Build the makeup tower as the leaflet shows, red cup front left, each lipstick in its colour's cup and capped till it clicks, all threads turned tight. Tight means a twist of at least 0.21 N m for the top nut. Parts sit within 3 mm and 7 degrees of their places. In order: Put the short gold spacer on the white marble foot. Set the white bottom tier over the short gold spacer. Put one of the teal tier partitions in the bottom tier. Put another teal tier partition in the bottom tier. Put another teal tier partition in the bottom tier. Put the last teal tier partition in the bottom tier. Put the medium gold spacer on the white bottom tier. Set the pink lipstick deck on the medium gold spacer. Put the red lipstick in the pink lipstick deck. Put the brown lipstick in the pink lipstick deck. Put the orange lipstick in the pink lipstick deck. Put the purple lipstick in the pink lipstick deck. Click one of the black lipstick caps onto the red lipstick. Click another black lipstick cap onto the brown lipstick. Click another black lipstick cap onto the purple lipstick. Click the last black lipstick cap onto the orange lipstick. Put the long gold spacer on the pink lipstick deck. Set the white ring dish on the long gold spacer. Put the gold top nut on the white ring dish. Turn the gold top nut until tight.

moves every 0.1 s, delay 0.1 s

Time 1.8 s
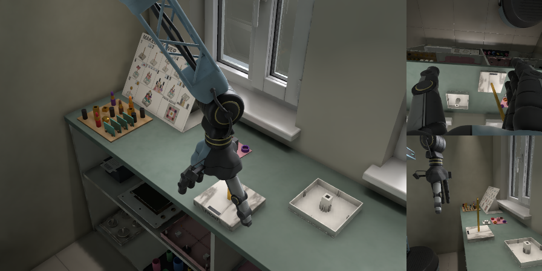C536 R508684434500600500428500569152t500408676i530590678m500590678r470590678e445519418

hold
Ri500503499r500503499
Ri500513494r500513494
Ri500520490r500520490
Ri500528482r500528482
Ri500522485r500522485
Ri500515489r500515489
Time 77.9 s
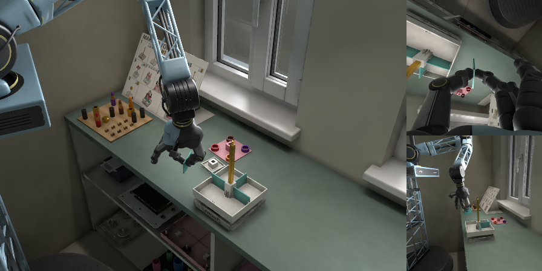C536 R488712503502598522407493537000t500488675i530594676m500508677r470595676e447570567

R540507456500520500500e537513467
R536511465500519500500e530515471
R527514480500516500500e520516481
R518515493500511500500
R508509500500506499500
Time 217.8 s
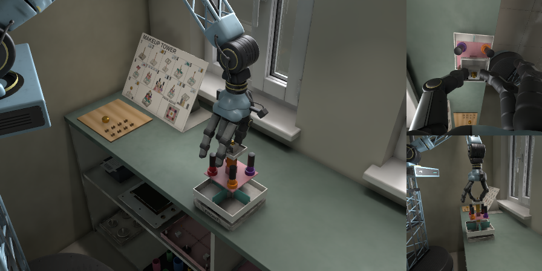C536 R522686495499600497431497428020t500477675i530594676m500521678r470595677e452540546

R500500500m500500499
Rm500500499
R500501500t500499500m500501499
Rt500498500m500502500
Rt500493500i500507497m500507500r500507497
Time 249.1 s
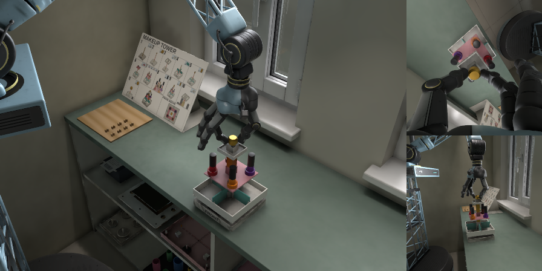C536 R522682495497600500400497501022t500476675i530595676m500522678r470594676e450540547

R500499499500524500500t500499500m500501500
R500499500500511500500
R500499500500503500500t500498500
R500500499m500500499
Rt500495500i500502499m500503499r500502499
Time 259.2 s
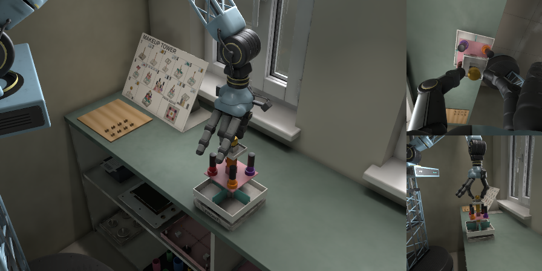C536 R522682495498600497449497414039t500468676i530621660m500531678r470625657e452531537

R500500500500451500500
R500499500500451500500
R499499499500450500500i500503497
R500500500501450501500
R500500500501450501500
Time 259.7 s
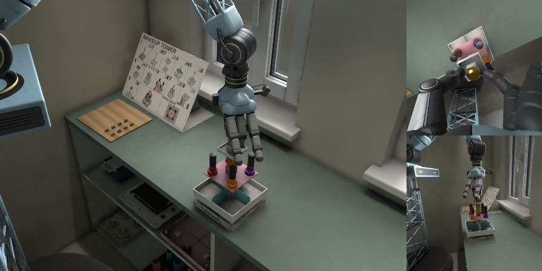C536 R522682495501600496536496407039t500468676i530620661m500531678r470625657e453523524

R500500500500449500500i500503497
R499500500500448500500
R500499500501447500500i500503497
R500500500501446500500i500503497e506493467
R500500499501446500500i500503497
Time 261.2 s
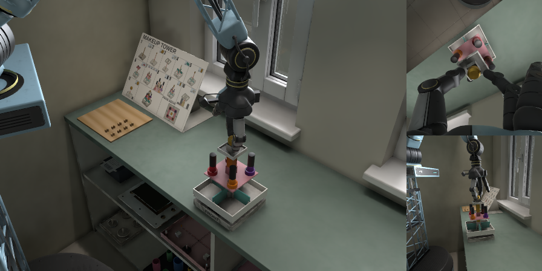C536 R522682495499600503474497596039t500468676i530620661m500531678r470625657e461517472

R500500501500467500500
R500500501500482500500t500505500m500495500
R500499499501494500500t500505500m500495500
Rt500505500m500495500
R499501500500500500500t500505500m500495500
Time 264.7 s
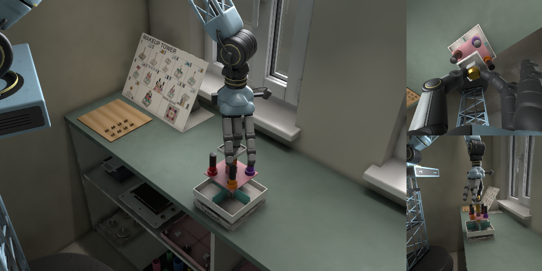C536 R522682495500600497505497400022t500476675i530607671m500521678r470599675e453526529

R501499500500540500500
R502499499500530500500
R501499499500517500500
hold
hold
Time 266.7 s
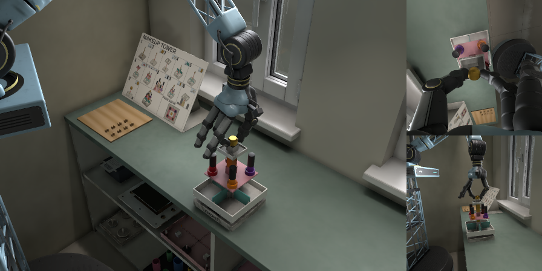C536 R522682495497600498414496450021t500476675i530607671m500521678r470599675e451537543

R500499500500501500500
R500499500500507500500e498503505
R500499500500513499500
R500499500500515499500
R500499499500514500500
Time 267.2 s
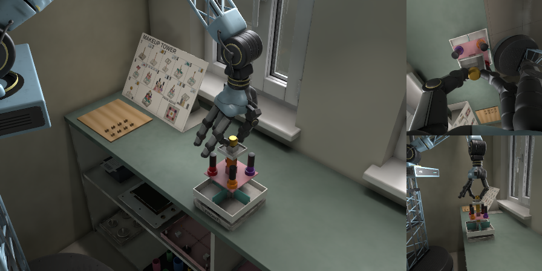C536 R522682495497600499409497458021t500477675i530607671m500521678r470599675e451538544

R500499499500510500500
hold
hold
R500499500501507500500
R500499500501513500500
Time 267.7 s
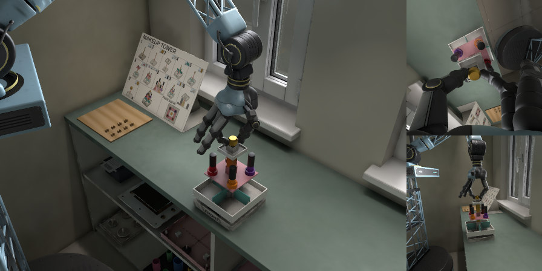C536 R522683495497600499404497471021t500477675i530607671m500521678r470599675e451539546

R500499499500516500500
R500499499500515500500
R500499500500510500500
hold
hold
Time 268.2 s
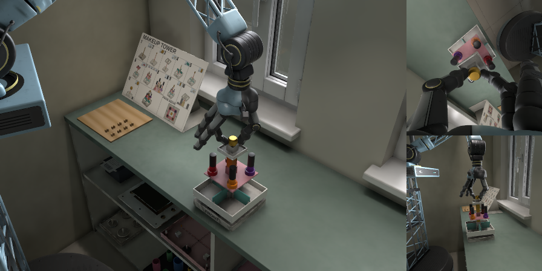C536 R522682495496600500400496492022t500476675i530607671m500522678r470599675e451541547

Rt500514495m500477491
R500498500t500505499m500492498
Rt500499500m500500501
R500499500m500501500
Rt500499499
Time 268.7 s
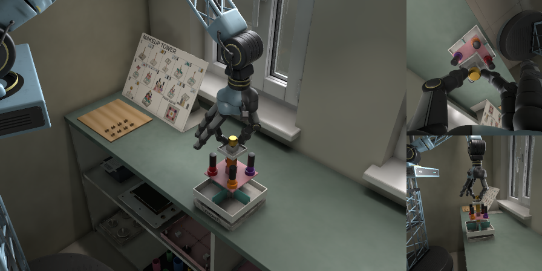C536 R522682494496600500400496493025t500475676i530607671m500524679r470599675e451541547

Rm500500499
R499499500t500497500m500502499
R499496500t500493500i500506496m500507499r500508495
R500488500t500487500i500510493m500511499r500514491e494496503
R500479500t500486500i500513490m500512500r500519487
R497469500t500488500i500510492m500511500r500515489
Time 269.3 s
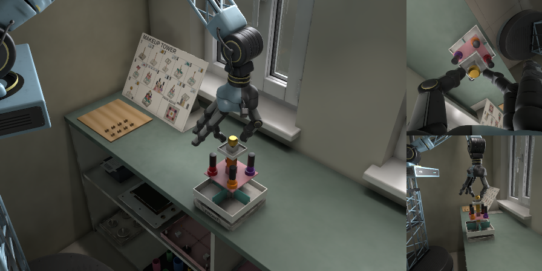C536 R522679495497600500400497493042t500466675i530613667m500532678r470608670e450540547

R492463498i500509492r500512491
R481462497i500509492r500508494
R470466494
R462473494i500505496e468471500
R460479493i500505496r500501499e469474500
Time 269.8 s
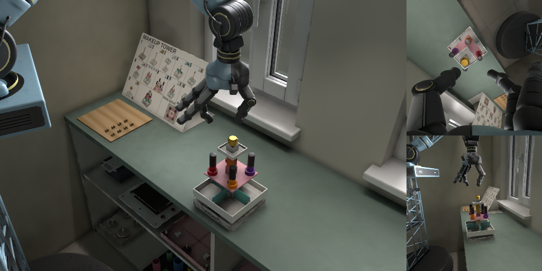C536 R512661493497600500400497493060t500457675i530621660m500540678r470623658e438526546

R467485494r500502498
R476489496i500502498
R487495498
hold
hold
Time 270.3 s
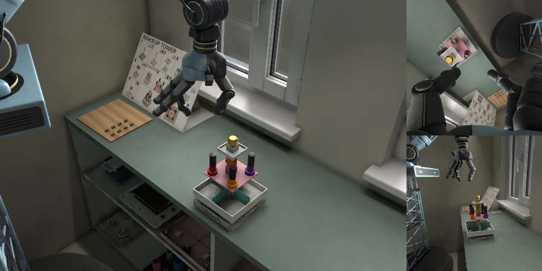C536 R499655491497600500400497493060t500457675i530623659m500541678r470623659e427516545

Rr500503497
hold
hold
hold
hold
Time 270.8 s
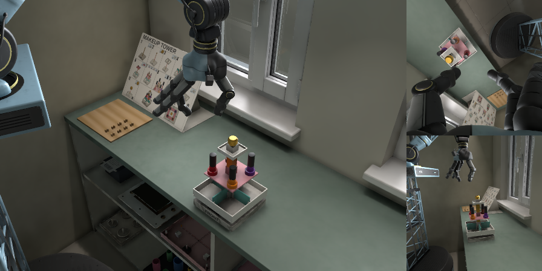C536 R500655491497600500400497493060t500457675i530623659m500541678r470622659e427516545

hold
hold
hold
hold
hold
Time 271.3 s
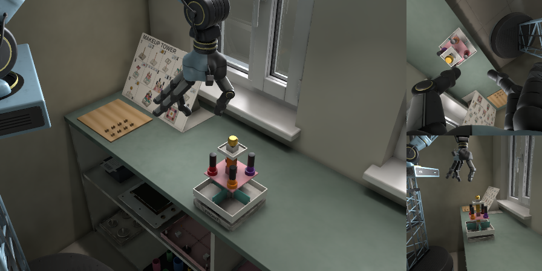C536 R500655491496600500400497493060t500457675i530623659m500541678r470622659e427516545

done
